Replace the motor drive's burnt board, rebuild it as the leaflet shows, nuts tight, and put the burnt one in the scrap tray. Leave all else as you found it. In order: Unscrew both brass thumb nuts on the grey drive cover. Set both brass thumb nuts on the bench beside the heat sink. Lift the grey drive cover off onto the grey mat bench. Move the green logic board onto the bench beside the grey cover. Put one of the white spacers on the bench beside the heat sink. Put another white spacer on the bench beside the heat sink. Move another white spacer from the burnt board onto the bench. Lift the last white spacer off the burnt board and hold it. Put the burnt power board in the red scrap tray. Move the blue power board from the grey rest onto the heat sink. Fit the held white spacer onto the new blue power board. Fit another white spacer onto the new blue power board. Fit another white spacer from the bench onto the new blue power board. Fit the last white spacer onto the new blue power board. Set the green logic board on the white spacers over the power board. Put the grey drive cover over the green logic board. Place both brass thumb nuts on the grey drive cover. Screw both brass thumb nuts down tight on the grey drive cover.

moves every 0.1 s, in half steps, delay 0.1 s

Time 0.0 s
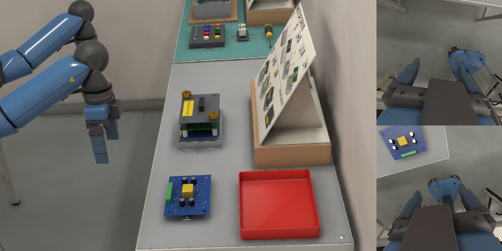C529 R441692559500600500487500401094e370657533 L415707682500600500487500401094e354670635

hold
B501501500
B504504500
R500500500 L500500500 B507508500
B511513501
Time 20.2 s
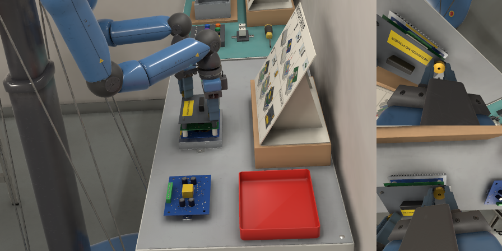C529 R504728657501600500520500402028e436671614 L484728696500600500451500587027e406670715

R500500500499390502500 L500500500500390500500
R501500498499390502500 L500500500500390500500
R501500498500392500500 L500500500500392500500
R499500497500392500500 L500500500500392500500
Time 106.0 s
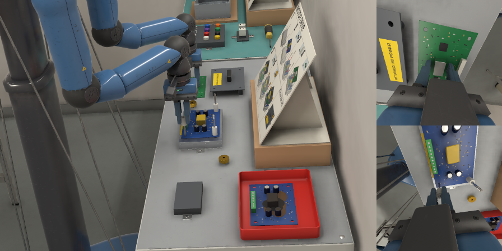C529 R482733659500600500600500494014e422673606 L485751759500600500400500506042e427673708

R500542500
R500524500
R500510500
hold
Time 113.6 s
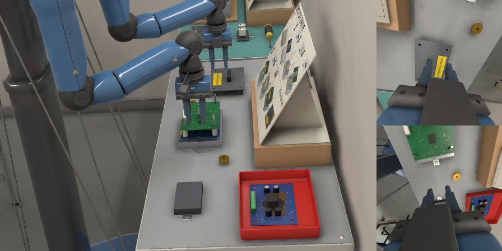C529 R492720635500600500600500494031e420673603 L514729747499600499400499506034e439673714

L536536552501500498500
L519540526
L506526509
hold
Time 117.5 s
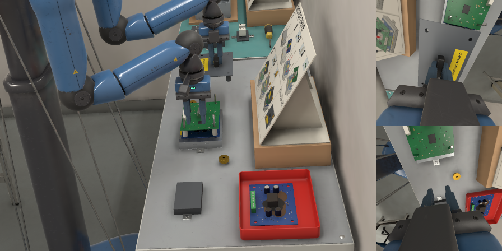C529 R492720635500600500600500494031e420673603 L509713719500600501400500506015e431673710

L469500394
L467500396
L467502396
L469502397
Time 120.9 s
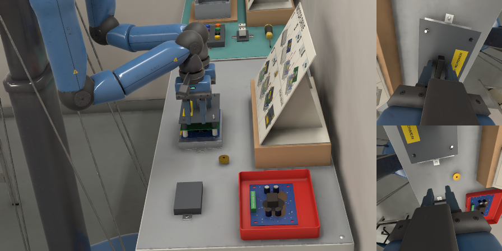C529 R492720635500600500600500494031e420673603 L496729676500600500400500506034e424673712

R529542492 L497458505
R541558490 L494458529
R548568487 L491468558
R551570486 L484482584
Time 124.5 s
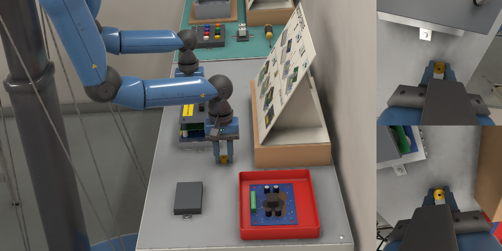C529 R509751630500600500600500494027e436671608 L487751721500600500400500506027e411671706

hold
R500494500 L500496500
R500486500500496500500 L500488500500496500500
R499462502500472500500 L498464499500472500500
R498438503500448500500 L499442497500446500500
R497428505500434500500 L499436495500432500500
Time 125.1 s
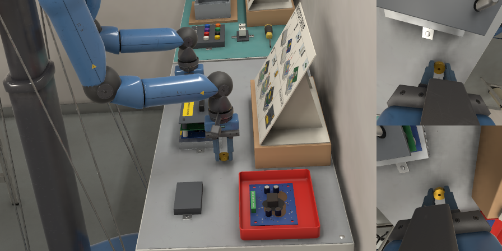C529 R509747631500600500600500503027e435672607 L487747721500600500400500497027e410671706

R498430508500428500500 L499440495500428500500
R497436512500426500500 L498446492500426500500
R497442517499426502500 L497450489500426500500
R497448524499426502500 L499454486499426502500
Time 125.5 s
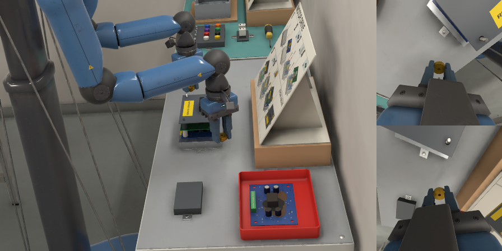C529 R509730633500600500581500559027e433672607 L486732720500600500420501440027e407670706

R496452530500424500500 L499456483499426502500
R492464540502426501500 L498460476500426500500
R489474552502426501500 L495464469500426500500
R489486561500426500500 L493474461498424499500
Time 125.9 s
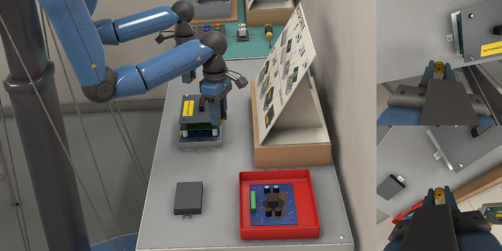C529 R507722639500600500542500591027e434672609 L486724716500600501458501409027e407670707

R488498565500428500500 L493484454498424499500
R489508564500436500500 L495492447499426502500
R491512553502448501500 L495500443499428502500
R493510531502472501500 L494508445498434499500
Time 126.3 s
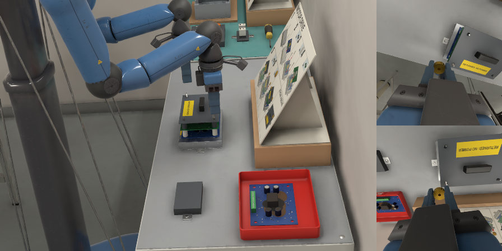C529 R505721653500600499489501599027e436671613 L485720706500600501514501401027e406670711

R497506510 L495514450498444499500
R498502499501500498500 L497510470498466499500
L499504490
R501500498500500500500 L498502499
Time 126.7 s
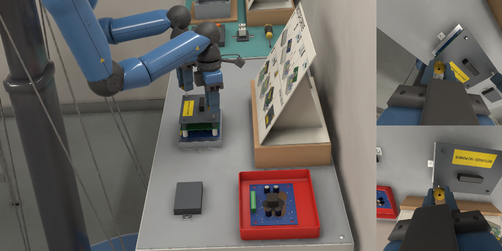C529 R504722657500600500477500597027e437670614 L484722696500600500551500414027e407670715

hold
hold
hold
R500498500
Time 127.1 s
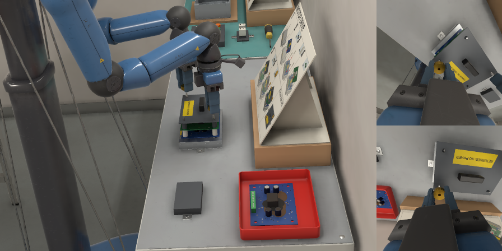C529 R504722657500600500477500597027e437670614 L484722696500600500552500415027e406670715

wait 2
L500500500
R500500500
R500508500 L500508500
R500514500 L500514500
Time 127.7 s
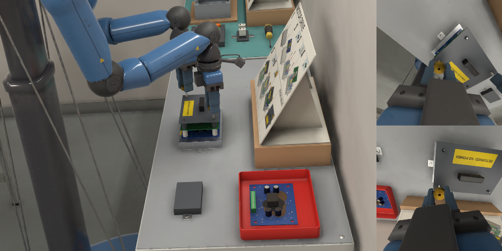C529 R504722657500600500477500597027e437670614 L484723696500600500552500415027e406670715

R498516499 L500516500
R498514499 L500514500
R500510500 L498508499
L498502499
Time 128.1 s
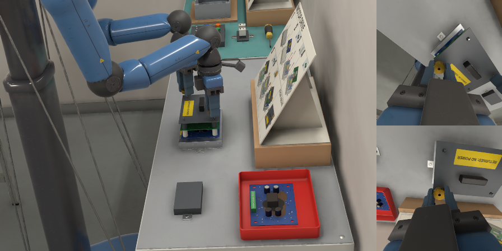C529 R504726657500600500477500597027e437671614 L484726696500600500552500415027e406670715

L500500500
hold
R500498500500502500500 L500500500500502500500
R500504500500516500500 L500504500502516501500
R500510500500536500500 L500510500502536501500
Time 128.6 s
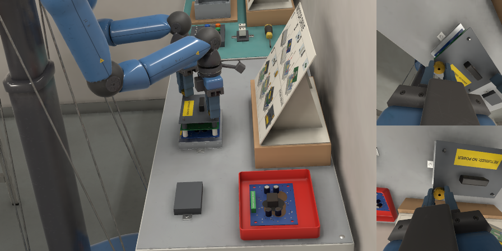C529 R504726657500600500477500597027e437671614 L484727696500600500551500414027e406670715

R500508500500568500500 L500506500500566500500
R500502500500594500500 L500502500500594500500
R502498501500606500500 L500502500500606500500
R502498501500608500500 L500502500500608500500
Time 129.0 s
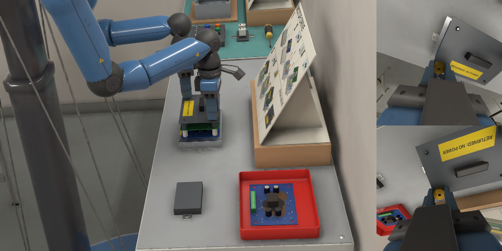C529 R504728657500600500525500597027e437671614 L484728696500600500506500400027e406670715

R502498501500608500500 L500502500500610500500
R500498500500608500500 L500502500500610500500
R500498500500610500500 L500502500500608500500
R500498500500610500500 L500502500500608500500
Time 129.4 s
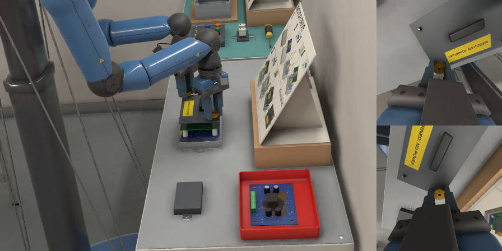C529 R504728657500600500588500547027e437671614 L484728696500600500430500429027e406670715

R500498500500608500500 L500502500500608500500
R500498500500608500500 L500502500500608500500
R500498500500608500500 L500502500500608500500
R500498500500608500500 L500500500500608500500
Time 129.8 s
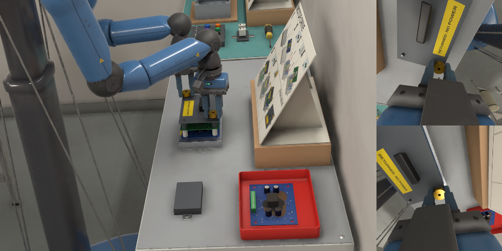C529 R504728657500600500594500466027e437671614 L484728696500600500400500503027e406670715

R500498500500610500500 L500500500500610500500
R500498500500610500510 L500502500500610500510
R500498500500608500509 L500502500500608500509
R500498500500594500500 L500502500500594500500
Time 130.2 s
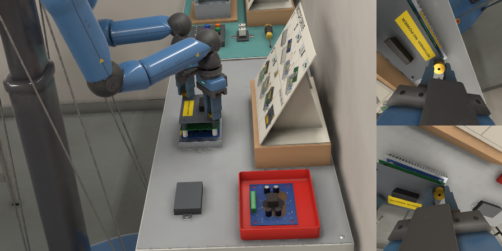C529 R504728657500600500539500408027e437671614 L484728696500600500435500576027e406670715

R500498500500520500500 L500500500500520500500
R500498500500440500500 L500498500501440498500
R500500500500406500500 L500498500501406498500
R500500500500400500500 L500500500500400500500
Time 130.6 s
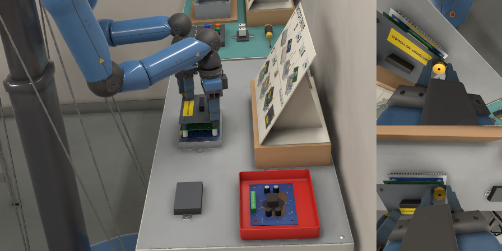C529 R504728657500600500523500403036e437671614 L484728696500600500448500586036e406670715

R498500499500400500500 L500500500500400500500
R498500499500400500500 L500500500500400500500
R500500500500398500500 L500500500500398500500
R500500500500398500500 L500500500500398500500
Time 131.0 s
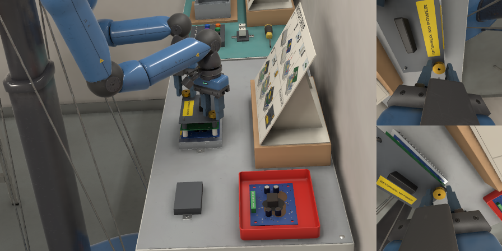C529 R504728657500600500584500446036e437671614 L484728696500600500403500526036e406670715

R500500500500400500500 L500498500500400500500
R500500500500400500500 L500498500500400500500
R500498500500400500500 L500500500500400500500
R500498500500400500500 L500500500500398500500
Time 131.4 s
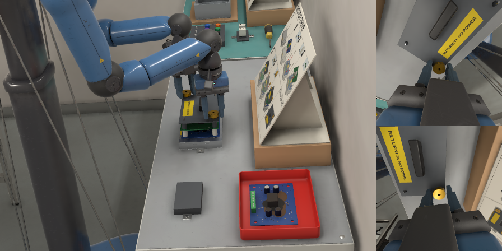C529 R504728657500600500598500520036e437671614 L484728696500600500413500451036e406670715

R500500500500398500500 L500500500500398500500
R500500500500398500500 L500500500498400499500
R500500500501400498500 L500500500498400499500
R499500502501400498464 L498498499500400500464
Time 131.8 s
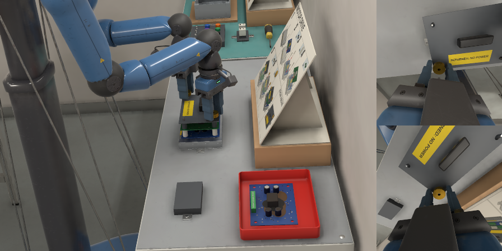C529 R504728657499600500556500583036e437670614 L484728696500600500472500404036e406670715

R498500499500400500500 L498498499500400500500
R500498500500414500500 L500500500500414500500
R500500500500488500500 L500500500500488500500
R500500500500566500500 L500500500500566500500
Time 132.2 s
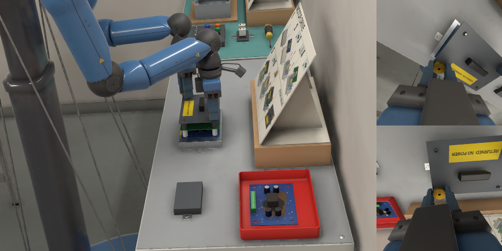C529 R504728657500600500488500599028e437671614 L484728696500600500542500409029e406670715

R500500500500602500500 L500500500500602500500
R500500500500608500500 L500500500500608500500
R500500500500610500500 L500500500500610500500
R500500500500608500500 L500500500500608500500
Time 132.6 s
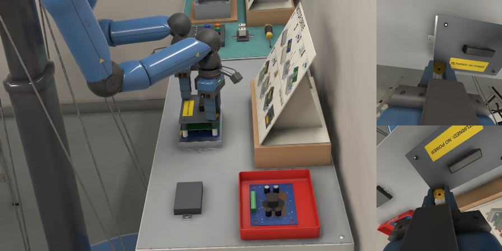C529 R504728657500600500558500581027e437671614 L484728696500600500469500405029e406670715

R500500500500608500500 L500500500500608500500
R500500500500610500500 L500500500500610500500
R500500500500610500500 L500500500500610500500
R500500500500608500500 L500500500500608500500
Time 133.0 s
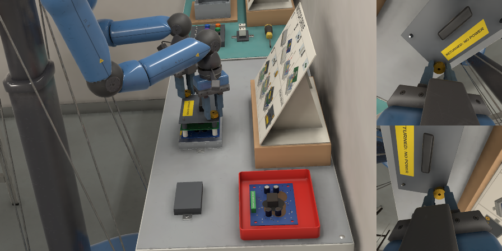C529 R504728657500600500599500511027e436671614 L484728696500600500409500459029e406670715

R502498501500608500500 L500500500500608500500
R502498501500608500500 L500500500500608500500
R502498501500608500500 L500500500500608500500
R502498501500608500500 L500500500500608500500
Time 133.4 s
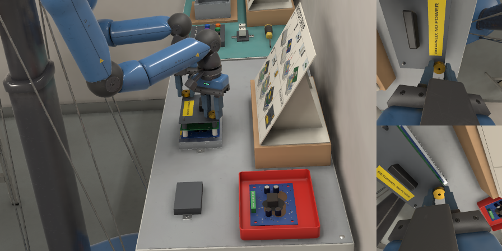C529 R504728657500600500582500443027e436671614 L484728696500600500404500529029e406670715

R502498501500610500500 L500500500500610500500
R502498501500610500510 L500500500500610500510
R502498501500608500509 L500500500500608500507
R502498501500594500500 L500500500500594500500
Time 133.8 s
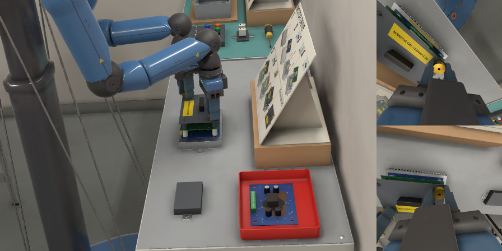C529 R504728657500600500503500400027e437671614 L484728696500600500467500594029e406670715

R502498501500518500500 L500500500500516500500
R502498501500434500500 L500500500500434500500
R498500499500398500500 L500500500500398500500
R498500499500392500500 L500498500501392498500
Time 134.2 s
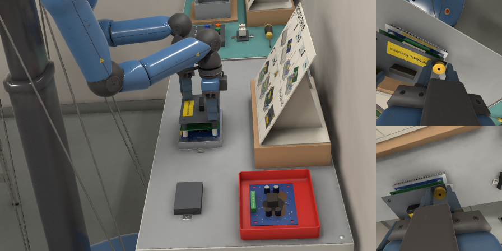C529 R504728657500600500499500400036e437670614 L484728696500600500470500596036e407670715

R498500499500390500500 L500498500501392498500
R500500500500392500500 L500500500500392500500
R500500500500392500500 L500500500500390500500
R500500500500392500500 L500500500500392500500
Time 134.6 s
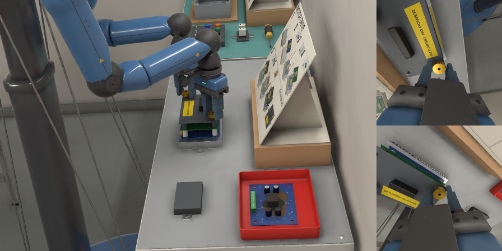C529 R504728657500600500573500431036e437671614 L484728696500600500410500543036e406670715

R500500500500392500500 L500500500500392500500
R500500500500390500500 L500500500500390500500
R500498500500390500500 L500498500500392500500
R500498500500392500500 L500498500500392500500
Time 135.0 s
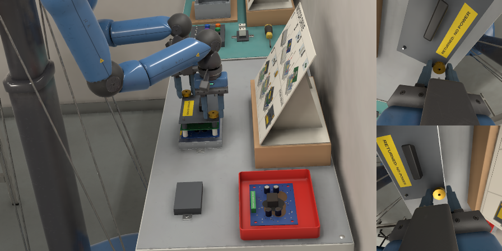C529 R504728657500600500600500507036e437671614 L484728696500600500407500462036e406670715

R500500500500392500500 L500500500500392500500
R500500500500392500500 L500500500500392500500
R500500500500392500500 L500500500500392500500
R498500499500392500464 L500500500500390500464
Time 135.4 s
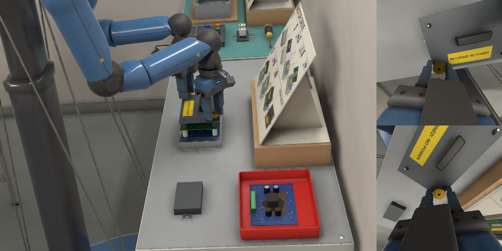C529 R504728657500600500562500579036e437670614 L484728696500600500465500406036e407670715

R498500499500392500500 L498500499500392500500
R500500500501398498500 L498498499500400500500
R500500500501438498500 L500498500500438500500
R500498500500478500500 L500500500500478500500
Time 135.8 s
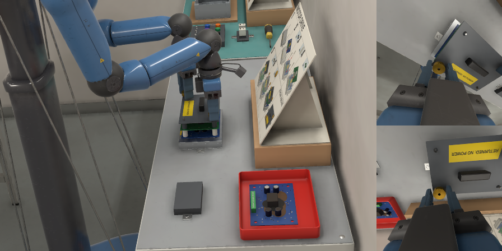C529 R504728657500600500486500599034e437671614 L484728696499600500543501410036e407670715

hold
hold
hold
hold
R500498500500546500500 L500500500500546500500
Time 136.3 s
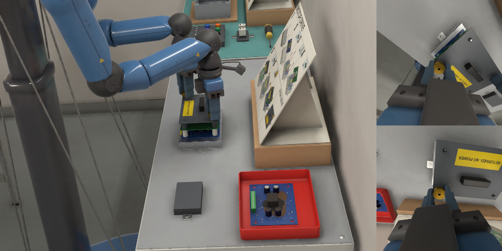C529 R504728657500600500476500597029e437671614 L484728696499600500552501415027e407670715

R500498500500592500500 L500500500500592500500
R500498500500608500500 L500500500500608500500
R500498500500610500500 L500500500500608500500
R499498502500610500500 L500500500500608500500
